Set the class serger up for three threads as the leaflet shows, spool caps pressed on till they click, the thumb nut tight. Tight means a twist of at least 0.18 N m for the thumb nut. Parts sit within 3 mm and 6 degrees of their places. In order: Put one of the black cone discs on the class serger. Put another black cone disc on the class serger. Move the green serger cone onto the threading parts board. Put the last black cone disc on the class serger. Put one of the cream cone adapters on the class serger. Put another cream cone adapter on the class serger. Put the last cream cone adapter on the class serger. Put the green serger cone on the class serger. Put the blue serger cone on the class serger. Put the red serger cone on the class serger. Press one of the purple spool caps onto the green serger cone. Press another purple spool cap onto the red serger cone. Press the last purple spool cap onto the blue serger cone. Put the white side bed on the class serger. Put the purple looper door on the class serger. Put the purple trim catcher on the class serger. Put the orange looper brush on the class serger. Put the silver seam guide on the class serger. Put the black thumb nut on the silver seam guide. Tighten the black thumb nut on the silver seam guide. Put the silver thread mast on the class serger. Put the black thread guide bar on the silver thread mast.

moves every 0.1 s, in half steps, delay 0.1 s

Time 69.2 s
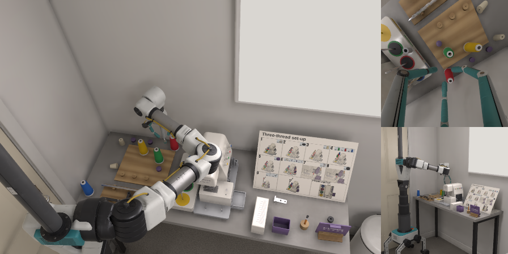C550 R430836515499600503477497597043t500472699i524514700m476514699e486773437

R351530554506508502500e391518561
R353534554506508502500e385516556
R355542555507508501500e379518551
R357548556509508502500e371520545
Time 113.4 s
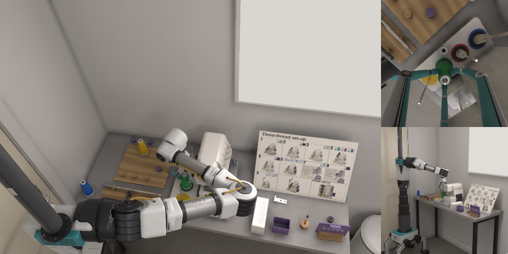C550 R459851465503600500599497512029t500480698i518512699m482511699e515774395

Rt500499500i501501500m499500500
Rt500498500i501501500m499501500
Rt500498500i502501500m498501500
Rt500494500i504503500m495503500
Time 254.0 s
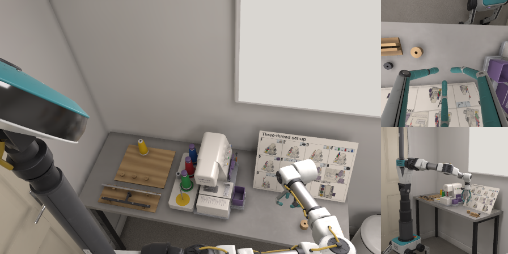C550 R574856430492599509427488568036t500475700i521513699m479512699e575755336

R651530460514500489500
R646534459512500489500
R642538458510500490500
R623540463509500492500
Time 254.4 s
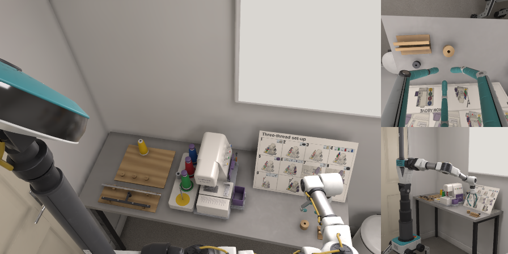C550 R600862425497599517427487567036t500475700i521513699m479512699e575753331

R598540468
R560540479504500495500
R530536488
R509524495
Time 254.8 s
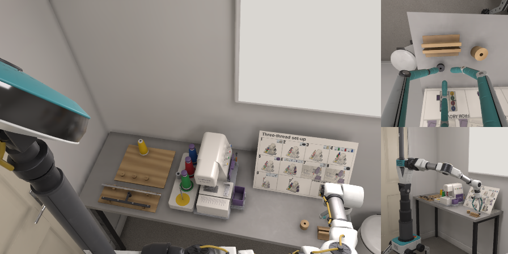C550 R618869420500598521426486566036t500475700i521513699m479512699e575755333

hold
hold
hold
hold
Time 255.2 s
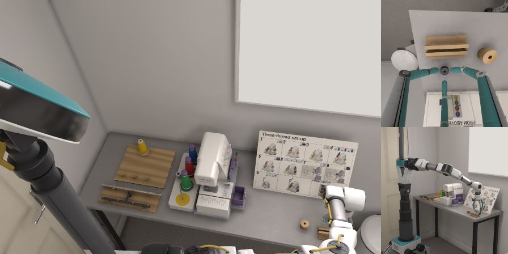C550 R620872419501598521426487566036t500475700i521513699m479512699e575757334

hold
hold
R496496499
R494496501
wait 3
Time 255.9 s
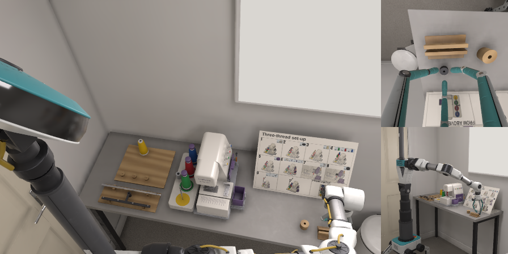C550 R619872420501598521426487566036t500475700i521513699m479512699e575757334

R498508499
R497518500500498500500
R497528500e496518527
R498526499
R498516499
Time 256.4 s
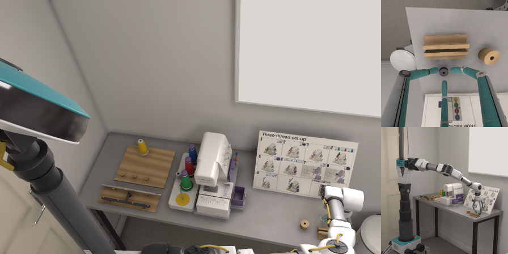C550 R619875420501598521426487566036t500475700i521513699m479512699e574758336

hold
hold
hold
Rt500504500i496497500m504497500
hold
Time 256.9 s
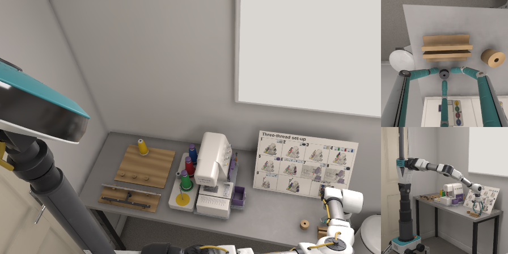C550 R620877420501598521426487566036t500476699i521513699m479512699e574759337

Rt500504500i496497500m504497500
Rt500504500i496498500m504498500
Rt500504500i496498500m504498500
Rt500504500i496498500m504498500
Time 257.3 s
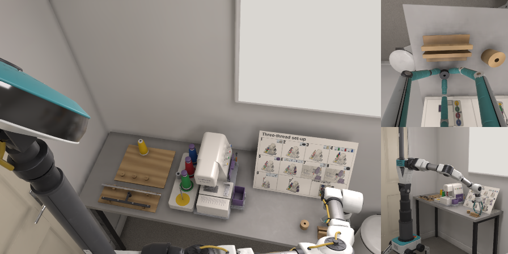C550 R620878420501598521426487565025t500481699i516509699m484509699e574759337

Rt500502500i497498499m503498499
Rt500506497i491494496m509495496
Rt500511496i485491494m515491494
Rt500512496i484491494m515491494
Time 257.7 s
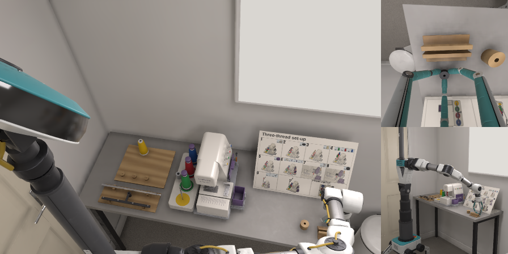C550 R620878420501598521426487565021t500483699i515508699m486508699e574759337

hold
Ri485491494
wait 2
R492486501
R483474505500498500500
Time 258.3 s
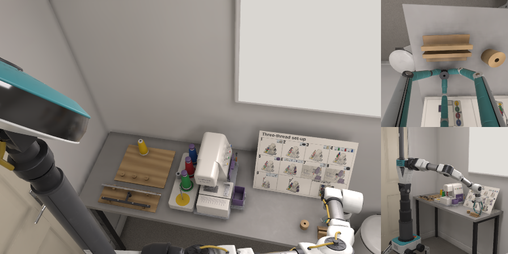C550 R620878420501598521426487565020t500483699i514508699m486508699e574759337

R460466514498494499500
R434464521498492499500
R404462533498486499500
R382458541498480499500
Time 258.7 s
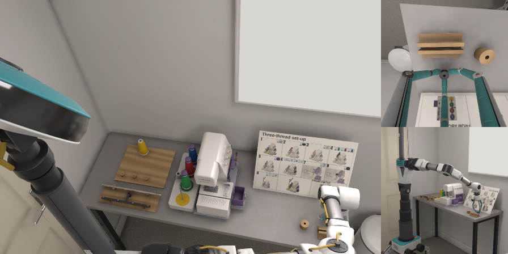C550 R615874422501598520424487564020t500483699i514508699m486508699e575757335

R366454548500476500500
R358452547497474500500
R357448546497472500500
R358448545497468500500
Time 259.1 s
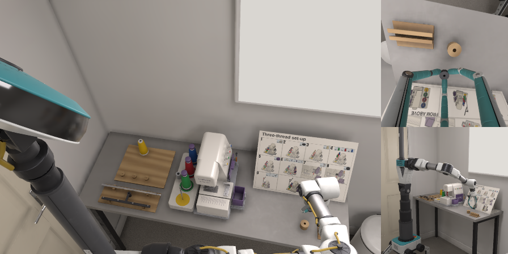C550 R594867429499598520417488554020t500483699i514508699m486508699e575755334

R358446542500466500500
R356446541499466502500
R356442538499466502500
R357442536499466502500
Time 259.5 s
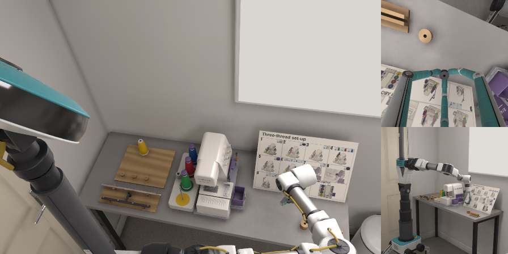C550 R571859437496598518408489538020t500483699i514508699m487508699e575756336

R355442532499468502500i486490495m513490495e494508542
R356444528500468500500
R355444527500468500500
R353448522502468501500
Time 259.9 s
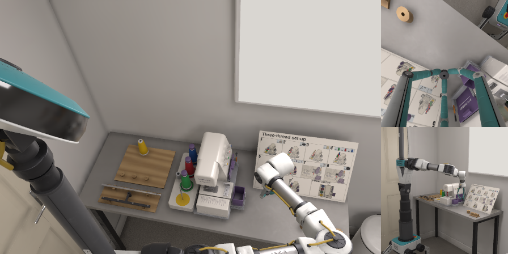C550 R547850443492598516403489520020t500483699i514508699m486507699e574758343

R351456521500470503500
R351466518500474503500
R362486517499478502500
R381508514500482500500
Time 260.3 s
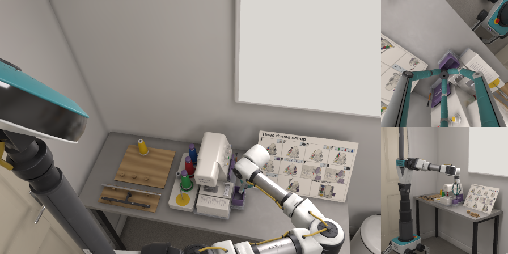C550 R523842446489598515401488503020t500483699i514508699m486507699e571761354

R417526510500488500500e482522545
R451536504502492501500
R479528501
hold
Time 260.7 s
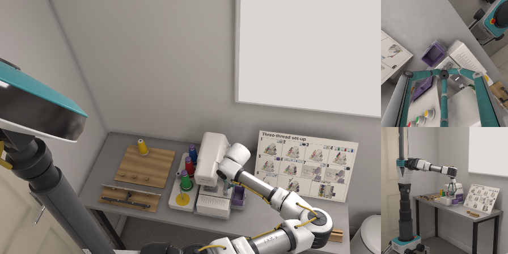C550 R507845449488598514401488495020t500483699i514508699m486507699e567765363

hold
R497498497
hold
hold
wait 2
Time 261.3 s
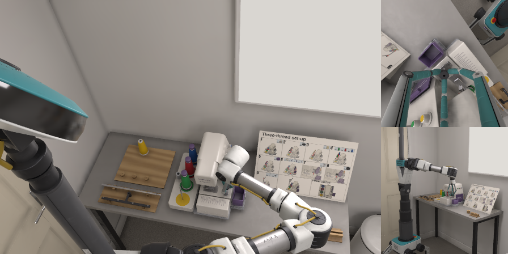C550 R506848449487598514401488494020t500483699i514508699m486507699e567766363

R500498497
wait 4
R496500499
R496504499498500499500
R494508501
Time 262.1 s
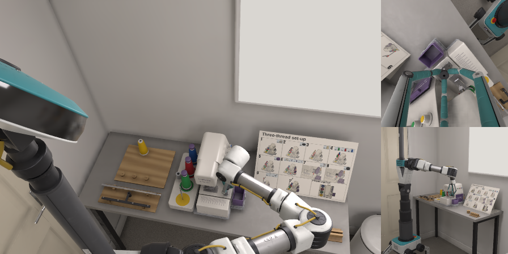C550 R507848449487598514401488494020t500483699i514508699m486507699e567766363

R496512499
R496512499498500499500
R497512497
R498512499
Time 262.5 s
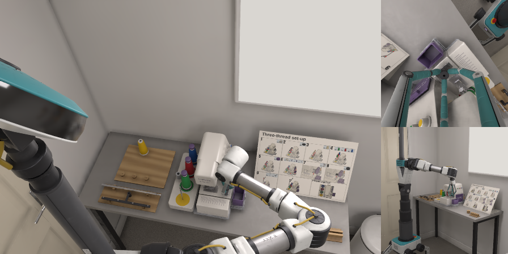C550 R506850449488598513401488494020t500483699i514508699m486507699e567767364

R498510499
R497506497
hold
hold
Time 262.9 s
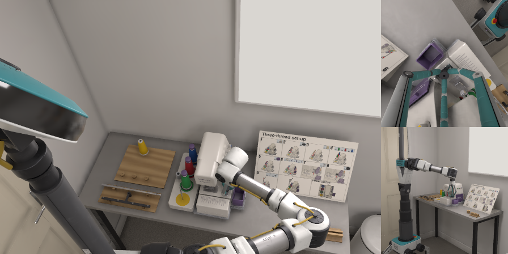C550 R506852449488598513401488494020t500483699i514508699m486507699e566768364

R498498499498518506500
R500500497494540513500
R501500498488572521500
R503500497482598529500
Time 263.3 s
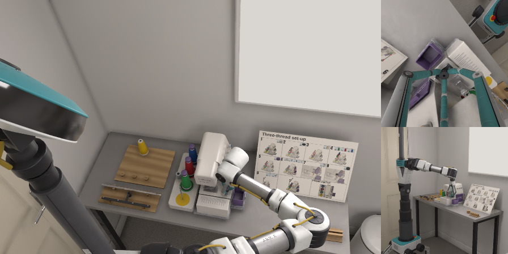C550 R506852449486598513401486503020t500483699i514508699m486507699e567768364

R503500497478614534500
R503500497474622535500
R500500497470624530500e508494481
R498500496469624526500t500510497i484491493m512488495
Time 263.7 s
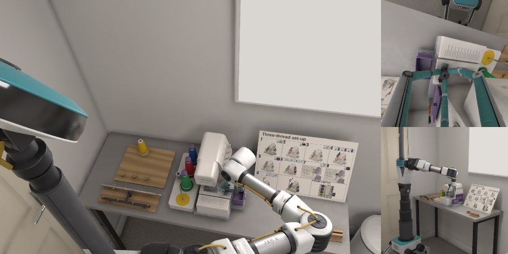C550 R506852449477596513423474559020t500483698i515507700m487509699e568768360

R495500496467624522500i482492492m509486495
R494500495466620519500
R494500495472598516500i481494492m506485496
R494500495478574511500
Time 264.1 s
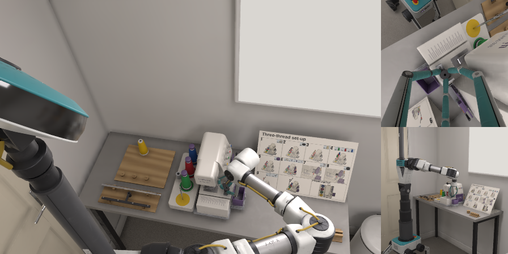C550 R507852449474596514484482597019t500483698i516507700m490510697e568768359

R495500496485554509500
R495500496487546507500i485490493
R495500496488542508500
R495498496487546507500
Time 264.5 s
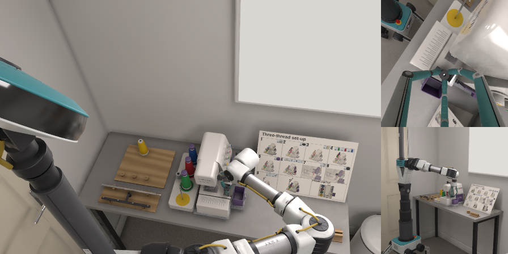C550 R507852449474596514522492597019t500483699i514509700m487508697e568768359

R494498495481566510500
R494498495474592513500e501496498
R494498495469612516500t500512497i484491493m508488498
R494498495468620518500
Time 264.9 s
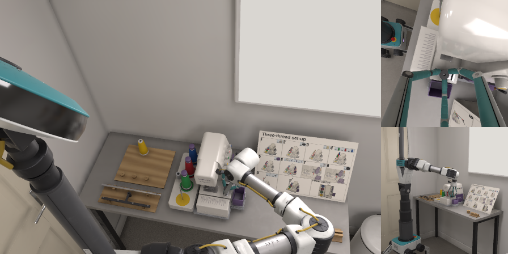C550 R507852449474596513554503584019t500483699i514508700m487508697e568769359

R494500495466624519500
R494500495466624519500
R494500495466626519500
R493502497468618518500t500512496i483496494m508486497
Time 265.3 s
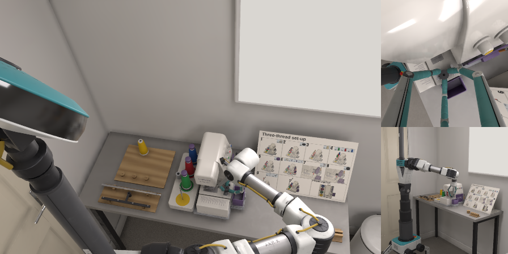C550 R507852449474596514594521528020t500483700i515505699m487508698e568769359

R493502497476586514500t500512495i483498494
hold
Ri484498496m510487496
hold
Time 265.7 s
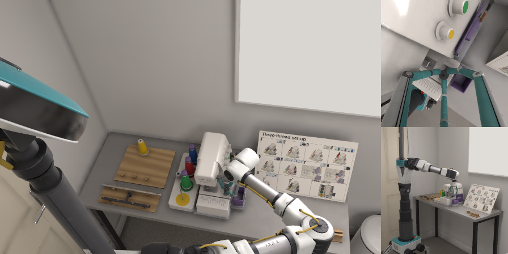C550 R507852449475596514592528473019t500483699i513505697m485507699e568770359

hold
hold
R495492496t500506498i493497498m506494498
R495486496503492500500t500499500i500499500m501500500
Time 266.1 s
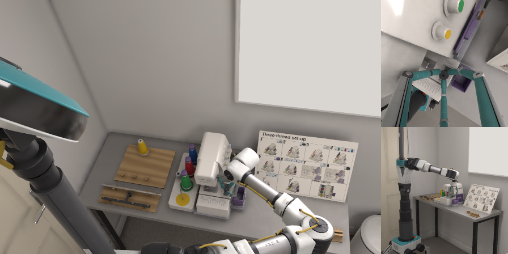C550 R507852449474596514591528471020t500483699i513507698m485507699e568770359

R498480496512454494500t500499500i501500500m499501500e505484497
R499478494524412489500t500498500i501500500m499500500
R500482497534378484500t500497500i501500500m498501500
R500490497538362482500i501500500m498501500
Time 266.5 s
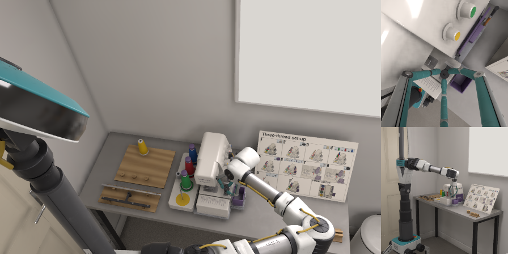C550 R507850449474596513596527491023t500481699i515509698m484508699e568768359

R498494499539358480500i502501500m498502500
R498496499539358480500t500499500i503502500
R498496499539358480500i503502501m499502500e500492503
R498498499539358480500
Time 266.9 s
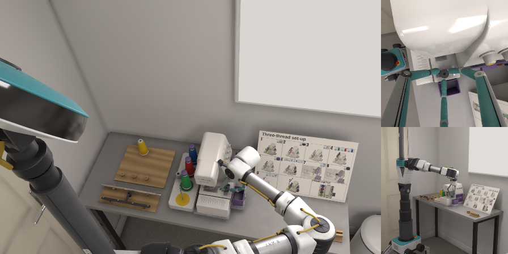C550 R507849449474595514574511567028t500479699i517509698m481509699e569768358

R498498499539356480500i501501501
R497498497539356480500
R497496497539356480500
R498496499540358479500
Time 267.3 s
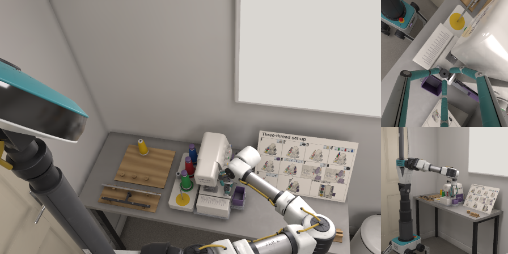C550 R507849449473595513502487599031t500478699i519511699m481511699e569767358

R498498499540358479500e501494498
R498498499540358479500
R497498497538358479500
R496498499538358479500
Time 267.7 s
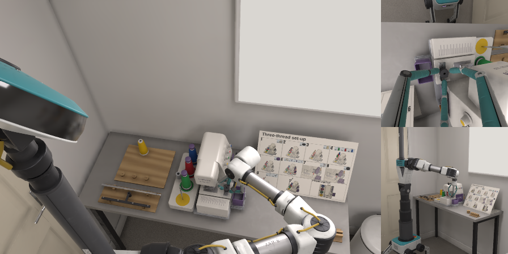C550 R507849449474596513429471564031t500478699i519511699m481511699e569766358

R496504499538358479500
R494510501536364481500e500498503
R494514501527402486500
R494512501516446493500
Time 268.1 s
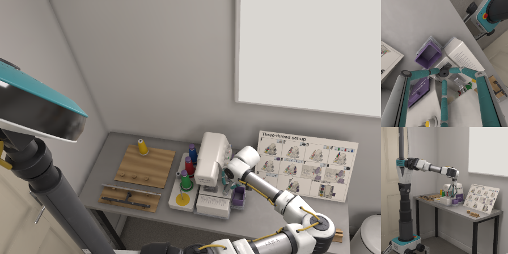C550 R507850449474596513404476486031t500478699i519511699m481511699e568767359

R496508499
hold
hold
hold
